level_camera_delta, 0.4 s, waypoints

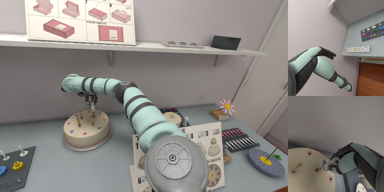R -281 420 620, 1 100 3, 37 -3 93, 12, tips 14 26 105, 20 49 106, 5 51 105. L -485 108 -273, 0 100 0, 91 0 -41, 81, tips 13 10 103, 18 -89 104, 3 -90 105. Base. Head -66 27. Camera 615, 4 48 88, 100 -8 0

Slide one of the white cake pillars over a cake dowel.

R500542502500500500488t501511496i499495498m501496499 L500499501500500500500 B500500500 E501500
